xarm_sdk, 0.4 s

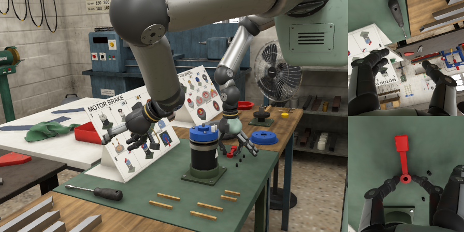R 362 -189 21, 0 0 -100, -100 -9 0, 25, tips 0 -23 145, 23 100 131, 0 20 146, -23 103 129. L 554 264 202, 78 4 -62, 19 93 30, 77, tips 0 46 145, 23 -44 147, 0 -49 147, -23 -78 145. Base. Camera -50 987 543, 47 -84 -28, -88 -48 -5
right.set_servo_cartesian([361.5, -189.2, 20.8, 179.8, 0.2, -85.0])
right.set_gripper_position(170)
right.move_thumb(0.0, -23.0, 144.7)
right.move_index(23.0, 100.2, 131.4)
right.move_middle(0.0, 19.9, 146.5)
right.move_ring(-23.0, 102.6, 129.1)
left.set_servo_cartesian([553.9, 263.8, 202.3, 153.8, 46.4, 149.1])
left.set_gripper_position(520)
left.move_thumb(0.0, 45.9, 145.1)
left.move_index(23.0, -44.3, 146.9)
left.move_middle(0.0, -48.9, 146.8)
left.move_ring(-23.0, -77.6, 145.3)
base.move(0.0, 0.0, 0.0)

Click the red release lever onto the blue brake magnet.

right.set_servo_cartesian([361.6, -188.6, 20.3, 179.8, 0.2, -85.0])
right.set_gripper_position(31)
right.move_thumb(0.0, -6.6, 139.0)
right.move_index(23.0, 98.2, 133.4)
right.move_middle(0.0, -6.1, 135.9)
right.move_ring(-23.0, 96.6, 134.1)
left.set_gripper_position(522)
left.move_thumb(0.0, 45.8, 145.1)
left.move_index(23.0, -44.4, 146.9)
left.move_middle(0.0, -49.3, 146.8)
left.move_ring(-23.0, -77.5, 145.4)
